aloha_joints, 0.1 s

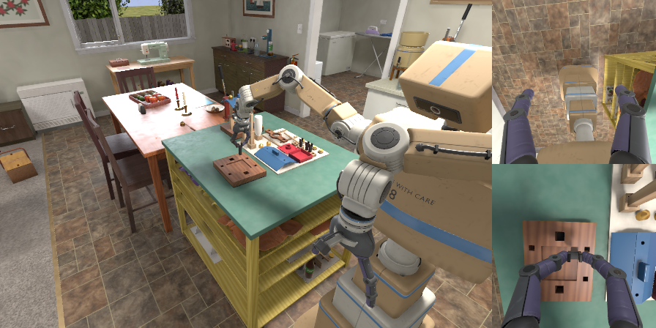R joints -4 118 -47 70 -43 28 -100, 159 -801 127, -3 -25 -97, -100 3 2, 16, tips 0 -16 145, 0 17 146. L joints 135 -11 -120 68 -70 54 -103, 408 41 264, 0 0 -100, 0 -100 0, 126, tips 0 75 146, 0 -74 147. Torso joints 484. Base. Camera 764 242 768, -44 -72 -53, -85 53 -2
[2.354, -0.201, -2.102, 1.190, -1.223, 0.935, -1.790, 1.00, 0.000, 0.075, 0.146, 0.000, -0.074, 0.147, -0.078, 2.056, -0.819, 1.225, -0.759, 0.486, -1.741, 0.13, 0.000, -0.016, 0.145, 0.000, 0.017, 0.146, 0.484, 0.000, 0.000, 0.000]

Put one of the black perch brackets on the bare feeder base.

[2.354, -0.200, -2.102, 1.190, -1.223, 0.936, -1.790, 1.00, 0.000, 0.075, 0.146, 0.000, -0.074, 0.147, -0.446, 2.052, -0.491, 1.062, -0.764, 0.566, -1.681, 0.01, 0.000, 0.008, 0.133, 0.000, -0.019, 0.126, 0.484, 0.000, 0.000, 0.000]
